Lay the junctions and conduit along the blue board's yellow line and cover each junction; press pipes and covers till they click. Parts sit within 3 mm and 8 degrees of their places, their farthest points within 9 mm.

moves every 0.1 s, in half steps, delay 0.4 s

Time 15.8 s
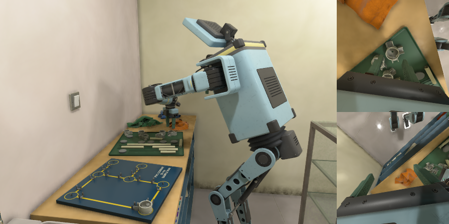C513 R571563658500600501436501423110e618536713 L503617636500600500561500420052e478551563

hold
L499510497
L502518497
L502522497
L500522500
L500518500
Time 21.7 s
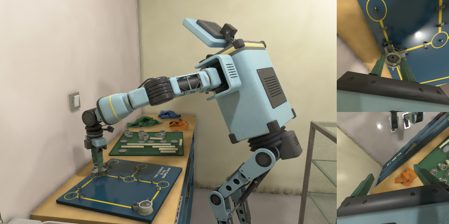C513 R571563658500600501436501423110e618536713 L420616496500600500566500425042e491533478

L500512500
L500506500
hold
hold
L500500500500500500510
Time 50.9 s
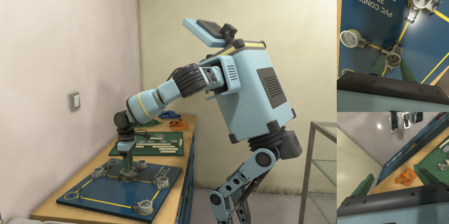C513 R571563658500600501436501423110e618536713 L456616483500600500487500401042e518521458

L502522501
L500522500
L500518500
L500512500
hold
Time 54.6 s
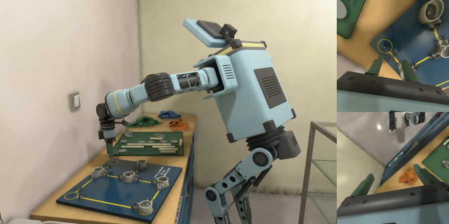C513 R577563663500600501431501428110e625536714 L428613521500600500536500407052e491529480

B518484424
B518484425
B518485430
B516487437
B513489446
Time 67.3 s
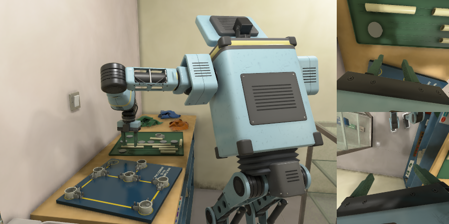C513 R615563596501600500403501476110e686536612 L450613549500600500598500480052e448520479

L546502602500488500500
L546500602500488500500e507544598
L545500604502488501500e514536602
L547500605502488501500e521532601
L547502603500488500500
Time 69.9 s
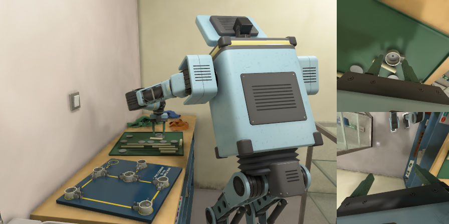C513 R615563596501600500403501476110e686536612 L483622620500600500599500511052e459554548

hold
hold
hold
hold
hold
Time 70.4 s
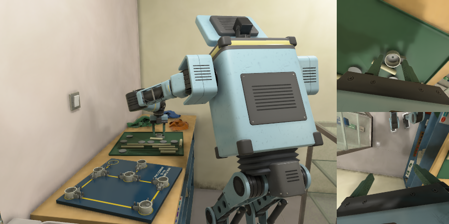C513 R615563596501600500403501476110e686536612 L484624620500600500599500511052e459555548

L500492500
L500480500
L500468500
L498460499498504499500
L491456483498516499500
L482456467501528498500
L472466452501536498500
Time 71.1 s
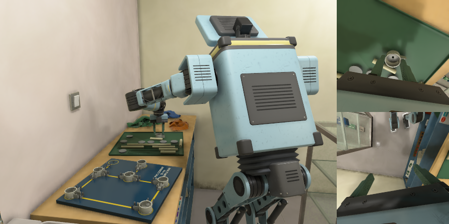C513 R615563596501600500403501476110e686536612 L484622620499600500599501511042e459554548

L468482443498538499500
L464492438498538499500
L465498436498538499500
L465498436500538500500
L465500436500538500500
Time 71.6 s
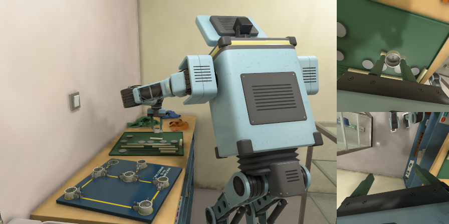C513 R615563596501600500403501476110e686536612 L480611614500600501600500493042e453549541

L464500438498536499500
L464500438498536499500
L465500436500538500500
L465500436500538500500
L465500436498536499500
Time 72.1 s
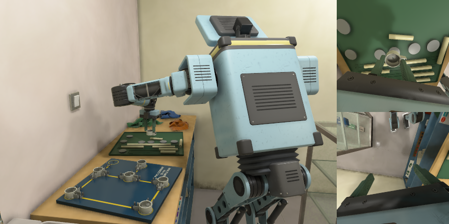C513 R615563596501600500403501476110e686536612 L470610597500600501591500458042e446544524

L465500436498536499500
L464500438498538499500
L464500438498538499500
L465500436500538500500
L465498436500538500500
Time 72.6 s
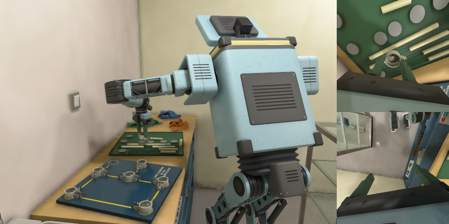C513 R615563596501600500403501476110e686536612 L460611580500600500571500430042e444537507

L465500436500538500500
L464500438498536499500
L464500438498536499500e514474451
L464500438500538500500e517476450
L467500437500538500500
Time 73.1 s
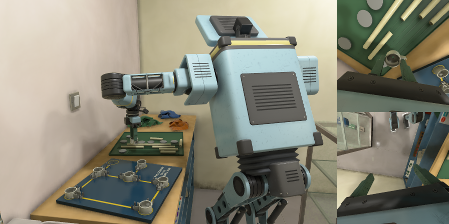C513 R615563596501600500403501476110e686536612 L451611563500600500543500409042e445528491

L465500436500538500500
L465502436498538499500
L465504436498538499500
L467510440500536500500
L469514446500534500500
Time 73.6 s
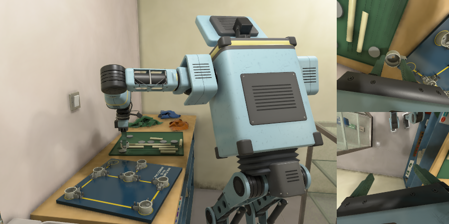C513 R615563596501600500403501476110e686536612 L441611547500600500509500400042e449521478

L478518462500526500500
L489518480498518499500
L495512493500510500500
hold
hold
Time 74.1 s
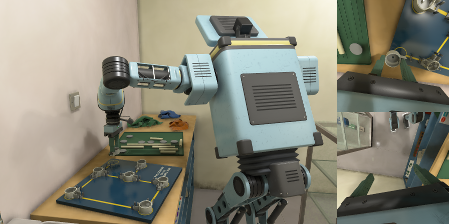C513 R615563596501600500403501476110e686536612 L432612532500600500479500402042e453514470

L500498500
hold
hold
hold
L501500503
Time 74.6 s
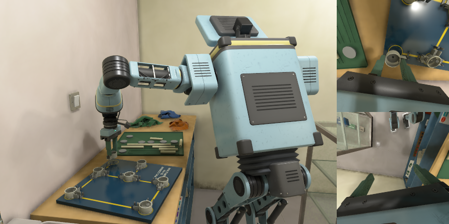C513 R615563596501600500403501476110e686536612 L430615528500600500467500406042e453514470

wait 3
L503504490500496500500
L507508483500492500500
L506510485500492500500
L504512493
L501518498
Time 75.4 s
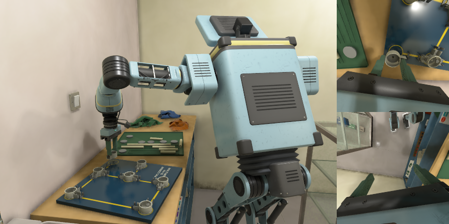C513 R615563596501600500403501476110e686536612 L430615528500600500467500405042e453514470

L500520500e495514504
L500518500
L500512500
hold
L500502500
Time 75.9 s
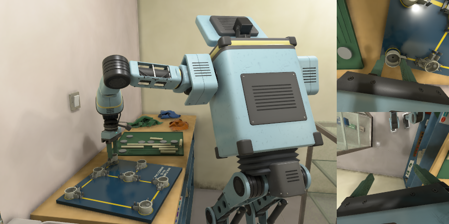C513 R615563596501600500403501476110e686536612 L431618526500600500472500404042e453514470

hold
hold
L500500500500500500510
hold
hold
hold
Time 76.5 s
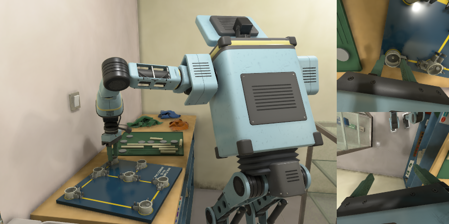C513 R615563596501600500403501476110e686536612 L431621526500600500472500404042e452516471

L500498500
L500486500
L502474504500500500471
L512466523
L525466549
L541476574
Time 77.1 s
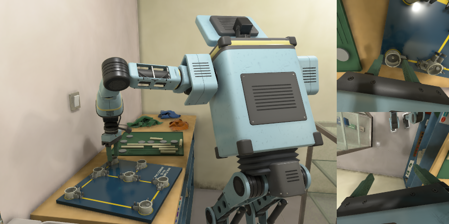C513 R615563596501600500403501476110e686536612 L431621526500600500472500404052e452516471

L550490590500498500500
L553498597
L552500599
L552500599
L555500598500498500500
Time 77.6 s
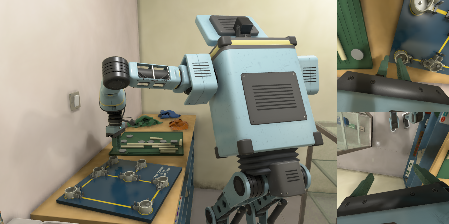C513 R615563596501600500403501476110e686536612 L435614533500600500472500404023e452516472

L555500598
L553500597
L552500599
L552502599e501542595
L555502598500498500500e507532601
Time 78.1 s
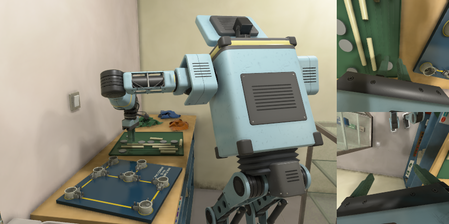C513 R615563596501600500403501476110e686536612 L451613561500600500473500404023e445528490

L555500598e514532600
L554504595
L551510593
L544522580502500501500
L536530562
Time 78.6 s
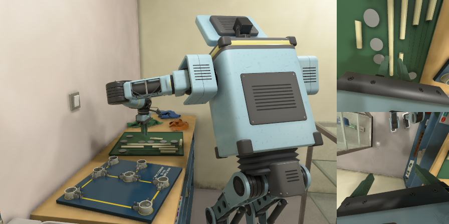C513 R615563596501600500403501476110e686536612 L464613584500600500474500404023e444540515

L521532535
L507526516
L501516503
hold
L500500500
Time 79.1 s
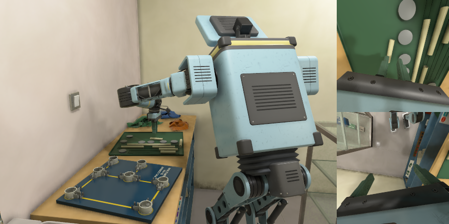C513 R615563596501600500403501476110e686536613 L478616608500600500474500403023e452549538

hold
L500500500
L499508497500498500500
L499516493500496500500
L500526496500496500500
L501530498
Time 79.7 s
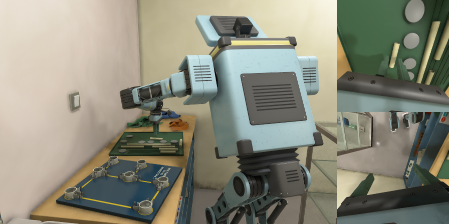C513 R615563596501600500403501476110e686536612 L480621612500600500474500403023e453551540

L500526500
L500518500
hold
hold
L498500499500500500484
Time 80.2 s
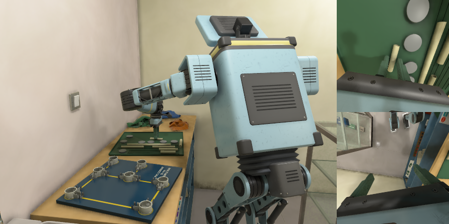C513 R615563596501600500403501476110e686536612 L480626611500600500477500403023e454553540

hold
L500500500
hold
hold
hold
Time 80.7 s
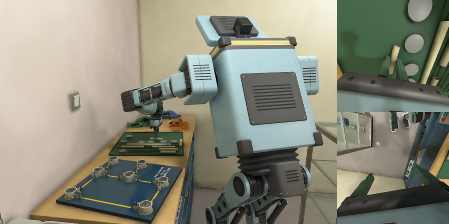C513 R615563596501600500403501476110e686536612 L480628611500600500477500403015e454554540

L500482500
L499462497500498500500
L491444483500486500500
L480440463500474500500
L466452439500468500500
L458474421500466500500
L454490412500464500500
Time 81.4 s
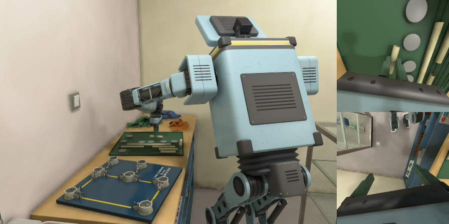C513 R615563596501600500403501476110e686536612 L480623610500600500478500402015e453552540

L452496411500464500500
L452500411498464499500
L453500409498464499500
L453500409500464500500
L452500411500464500500
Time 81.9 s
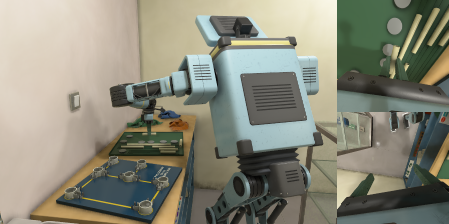C513 R615563596501600500403501476110e686536612 L469614591500600500509500400015e446544522

L452500411500464500500
L452500411500464500500
L452500411500464500500
L453500409500464500500e522454429
L453498409500464500500
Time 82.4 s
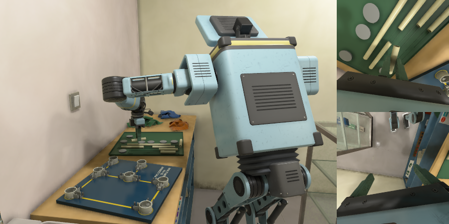C513 R615563596501600500403501476110e686536612 L456614567500600500542500409015e444533498

L454498412500464500500
L452500411497464501500
L453500409497464501500
L452500411500464500500e527470456
L454502412500466500500e526474462
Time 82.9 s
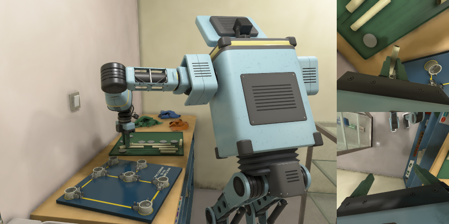C513 R615563596501600500403501476110e686536613 L443614543500600501570500429015e449520478

L459506422500470500500e521484471
L468510436499474502500
L477510459499482502500
L486510476500488500500
L494508490
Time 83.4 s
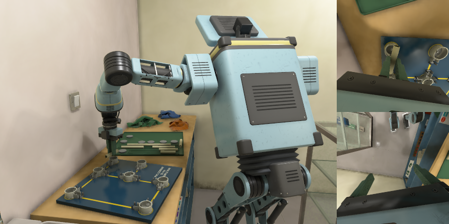C513 R615563596501600500403501476110e686536612 L431614522500600500588500453015e456511467

hold
hold
hold
L502506497500498500500
L504512493500494500500
